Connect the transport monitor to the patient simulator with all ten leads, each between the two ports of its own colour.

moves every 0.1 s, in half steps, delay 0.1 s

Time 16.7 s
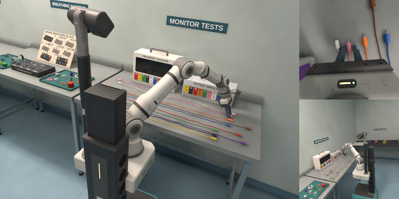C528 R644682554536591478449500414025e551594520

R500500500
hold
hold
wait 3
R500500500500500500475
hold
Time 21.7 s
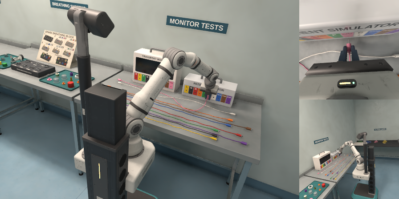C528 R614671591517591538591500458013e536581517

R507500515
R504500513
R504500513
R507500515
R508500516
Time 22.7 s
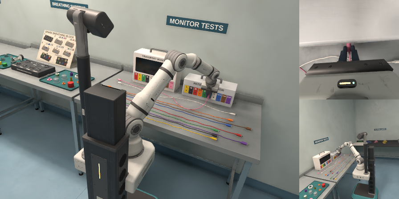C528 R617671596516592537591500458013e539586521

R502500506
R499500498
R499500496
hold
hold
R499500496500500500512
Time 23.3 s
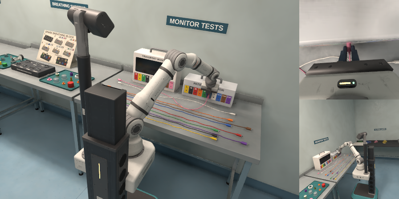C528 R617671596517591538591500458013e539585520

hold
hold
hold
R497490497
R494470489
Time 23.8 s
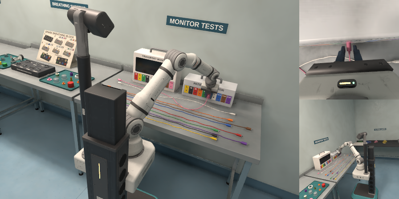C528 R616671596517591538591500458025e539584520

R479458486500496500500
R453456490500490500500
R425464504500484500500
R406472516500480500500
R397482528500476500500
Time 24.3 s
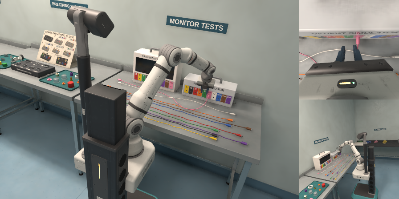C528 R604662595514591540594500466025e531577516

R395488533500474500500
R396492534501476502500
R398494536501476502500
R399496538498476501500
R397496540498474501500
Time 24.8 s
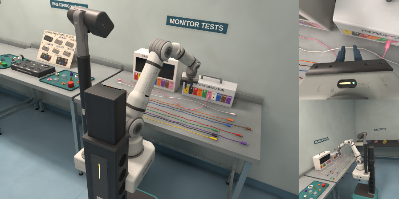C528 R576659604505591542599500489025e518571514

R397498540501474502500
R399498540501476502500
R400500541501476502500
R399502544500474500500
R401502543500476500500
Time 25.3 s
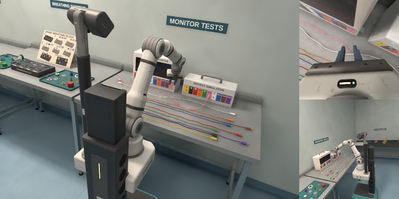C528 R548659615495591542599500512025e509569517

R401502543501476502500
R401504543501476502500
R401506545500474500500
R401504545500474500500
R403506545501476502500
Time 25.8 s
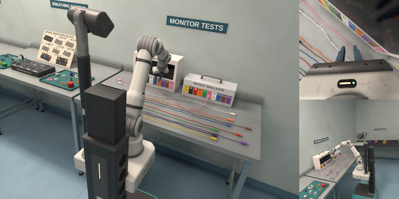C528 R520660627486591539594500535025e502570523

R404506546503476501500
R402508547503476501500
R402508547501476502500
R404508546500476500500
R404510546500476500500
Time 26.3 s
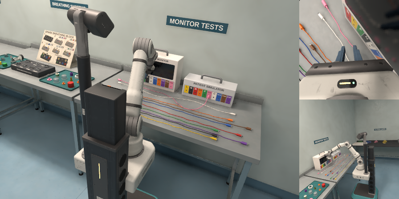C528 R494662640477591535583500555025e495575533

R404512548501474502500
R407514550501474502500
R406516548500476500500
R406518548500476500500
R407520550501476502500
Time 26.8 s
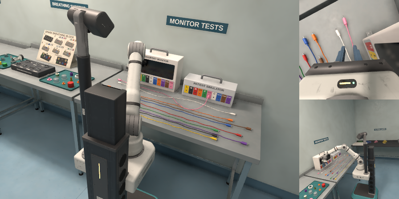C528 R468666653469591528568500573025e487584546

R413522548503476501500
R420524543503478501500
R435528534501482502500
R458532525500486500500
R475524513500492500500
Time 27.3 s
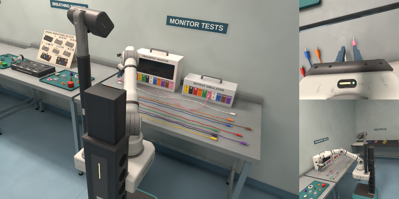C528 R447673664464591521552501585025e478600560

R491510505
hold
hold
hold
R512504511515500493500
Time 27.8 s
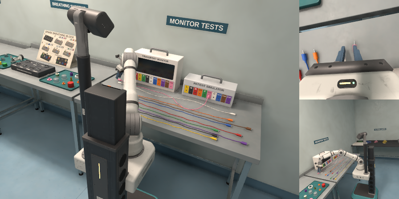C528 R445675665463591521550501586025e477604563

R521510520525500486500
R517514513520500489500
R506518504
R502518499
R499514498498500501500
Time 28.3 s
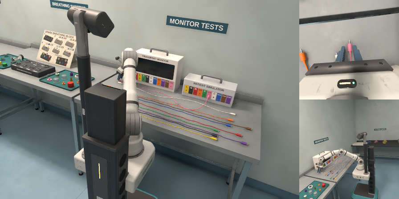C528 R448679668469590532550486586025e477601561

R495510491485500507500
R491508486477500512500
R494508489482500510500
R499508496
R500506500
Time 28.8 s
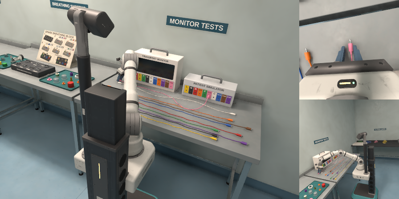C528 R447682666464591521550500586025e477606564

R500506500
R499504498
hold
hold
R499504498498500501475
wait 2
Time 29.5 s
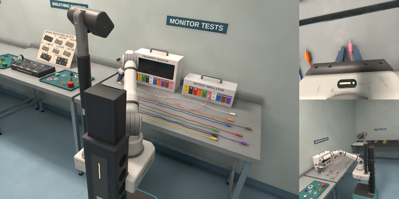C528 R447682666463591521550500587025e478606564

hold
hold
hold
hold
hold
R506482494500510500500
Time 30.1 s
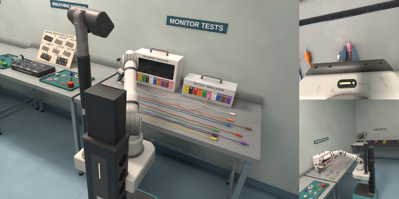C528 R447682666463591521550500586013e478606564

R515460489500520500500
R535442478500528500500
R554446465500534500500
R569452454499536498500
R577460447499536498500
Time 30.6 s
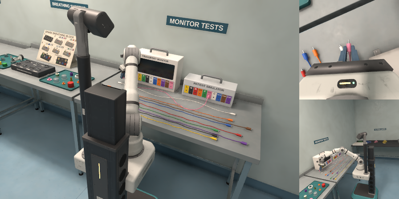C528 R456671660469590529569500572013e480595556

R583470445500536500500
R585476445500534500500
R584480443497534499500
R585484445497536499500
R587486446499536498500
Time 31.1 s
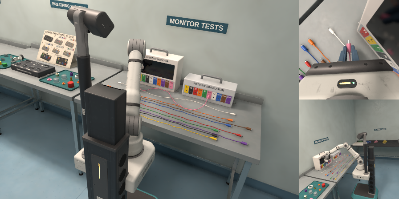C528 R479664645480591537589501546013e487578539

R589490445499536498500
R589494445499536498500
R590496447500536500500
R593498448500536500500
R593502450497536499500
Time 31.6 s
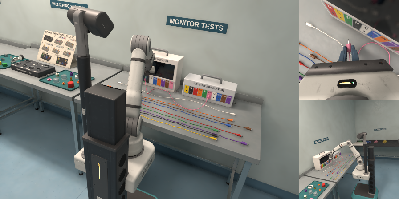C528 R503662631494590542599501513013e493570524

R594504452497536499500
R595506456499536498500
R596512460500536500500
R597518468500536500500
R591524481499534498500
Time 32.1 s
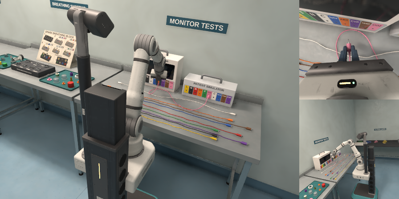C528 R529664619508591541598501479013e498567517

R580528495499530498500
R558528510499524498500
R536524520499516498500
R515514514500508500500
R506504504
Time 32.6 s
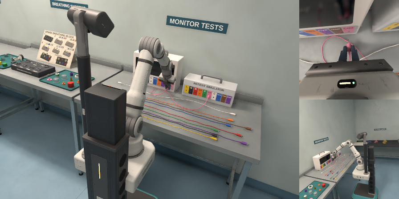C528 R545671620518591538591500458013e504571523

hold
hold
R505500509
R512498517
R512500517
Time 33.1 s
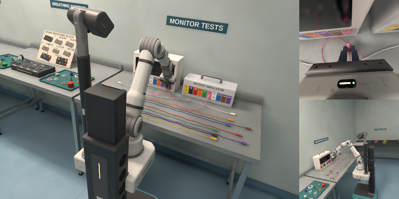C528 R547671621517591538591500458013e505572524

R508500512
R505500509
R504500511
R504500513
R507500515
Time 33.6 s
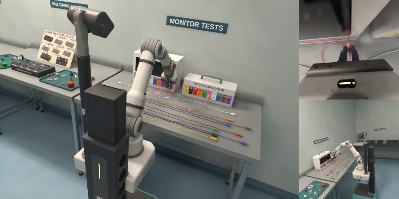C528 R549671625517591538591500458013e507574527

R507498515
R509500514
R509500516
R510500518
R509500514
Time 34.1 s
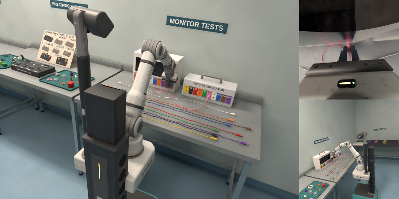C528 R550671628517591537591500458013e508576530

R506500511503500497500
R504500505
R499498498
R499498496
hold
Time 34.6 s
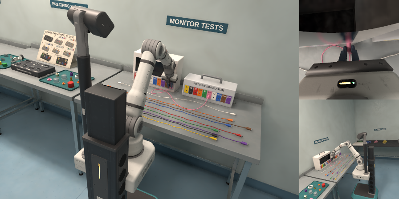C528 R550672628518591538591500458013e508575530

hold
R499498498
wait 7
R500500500500500500512
hold
hold
hold
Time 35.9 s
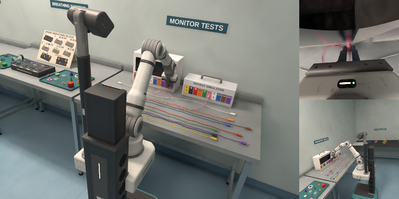C528 R550672628518591538591500458019e507575530

R499498498
hold
R499494498
R497478491
R489462485500498500500
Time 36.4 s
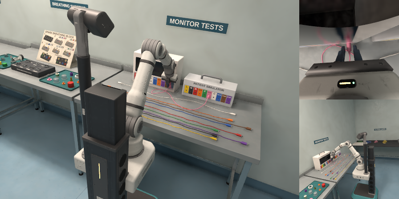C528 R550671627518591538591500458025e507575529

R473454482500490500500
R454460488500480500500
R437470500500472500500
R423478511500466500500
R418484519498462501500
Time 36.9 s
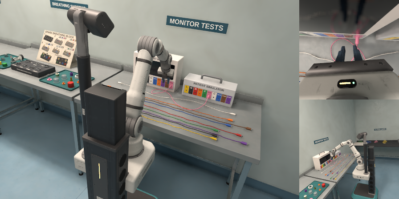C528 R538661625512590541596500474025e502570522

R416488521501462502500
R418494525501464502500
R420498526500464500500
R418500527500464500500
R418502527501464502500
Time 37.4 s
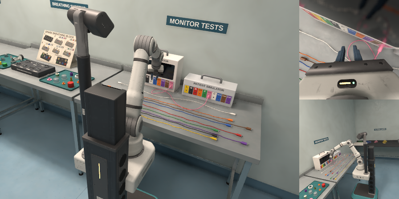C528 R516659631497591542600499508025e497570523

R421502528501464502500
R421504528500464500500
R421506528500464500500
R421508528501464502500
R421510530501464502500
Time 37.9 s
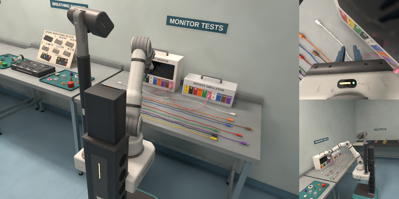C528 R494660639483591539591500541025e493573530

R421510530500464500500
R421512528500464500500
R423514529501464502500
R425516529501464502500
R425518529500464500500
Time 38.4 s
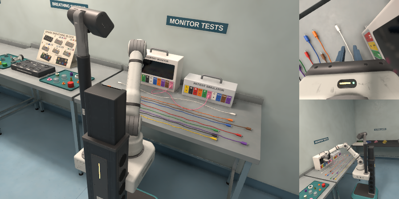C528 R472663647471591530572500569025e488579540

R425522529500464500500
R427526528501464502500
R437530525501466502500
R447532519501470502500
R464532512500478500500
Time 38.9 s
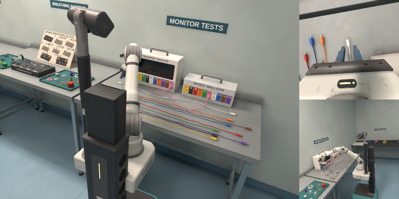C528 R453670654462591519545500589025e482591553

R479528507500486500500
R492516503500492500500
hold
hold
hold
hold
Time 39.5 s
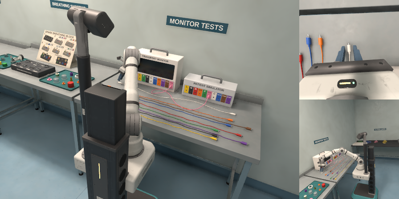C528 R449675655461591515536500593025e480597558

R501514497
R501530496
R501532496
R499524498
R499514498
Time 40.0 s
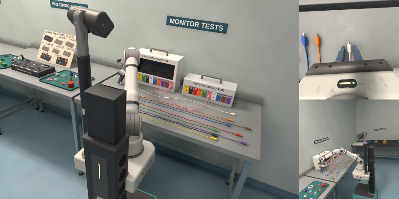C528 R450681655461591515536500593025e480598558

R500508500
R500504500
hold
R500500500500500500475
hold
hold
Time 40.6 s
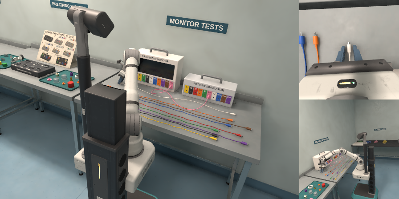C528 R450682655461591515536500593024e480598559

R499500498
hold
hold
hold
hold
R502486499500510500500
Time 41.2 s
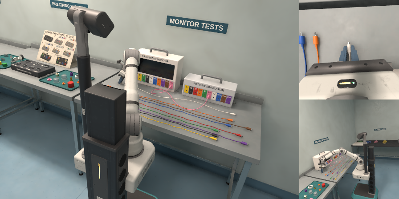C528 R450682655461591515536500593011e480598559

R504472499500520500500
R509458495500528500500
R516456492500534500500
R527454487500536500500
R535458480500536500500
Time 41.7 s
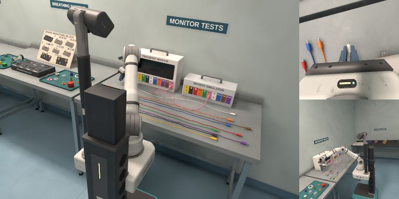C528 R452674654465591524557500582011e480592553

R541464476500536500500
R542468475499536498500
R546474474499536498500
R548478474500536500500
R552482472500536500500
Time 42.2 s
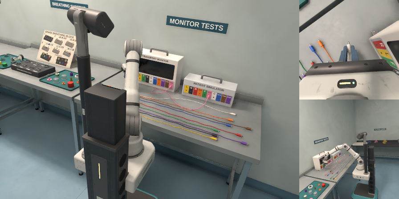C528 R464665647475591534581500558011e483580541

R552486472499536498500
R553490474499536498500
R554492474500536500500
R557496475500536500500
R558498477499536498500
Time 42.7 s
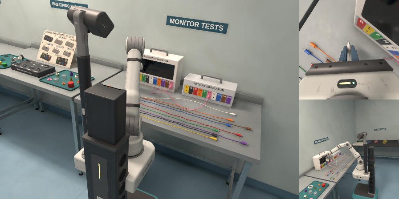C528 R479662640488590541596500527011e486573531

R556502479499536498500
R557506481500536500500
R558510485500536500500
R560512491499536498500
R559516500499536498500
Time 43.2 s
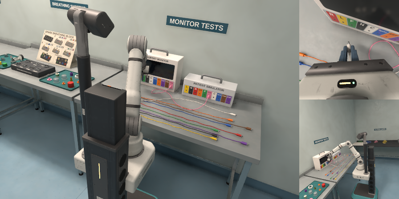C528 R495663635503591542600500493011e488571527

R554522505500536500500
R547524514500534500500
R538524519500530500500
R526522521500524500500
R516516518500518500500
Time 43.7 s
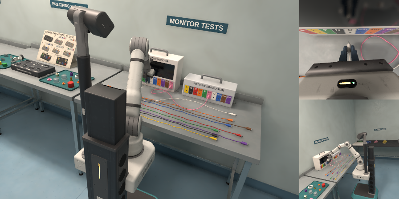C528 R507670638515591539593500463011e491574532

R508506510
hold
hold
hold
R504502511
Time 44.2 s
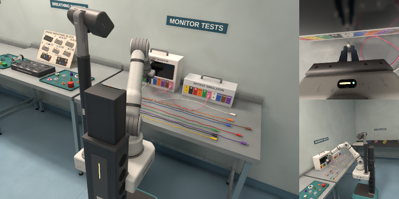C528 R509671640517591538591500458011e491576535

R509502520
R509502520
R507500515
R506498511
R506498511
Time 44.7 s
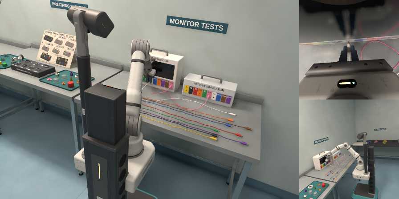C528 R511671644517591538591500458011e492578538

R506498513
R508500516
R508500518
R509500520
R508500518
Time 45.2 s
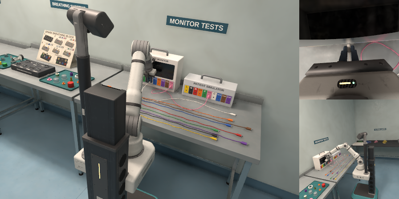C528 R512671646517591537591500458011e493580540

hold
hold
R502500506
R499500498
hold
hold
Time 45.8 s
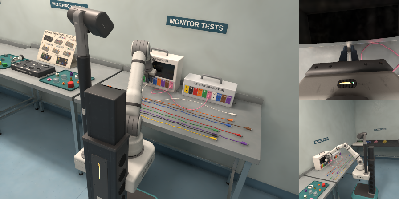C528 R512671646517591538591500458011e493580540

R499500498500500500514
hold
hold
hold
R499496498
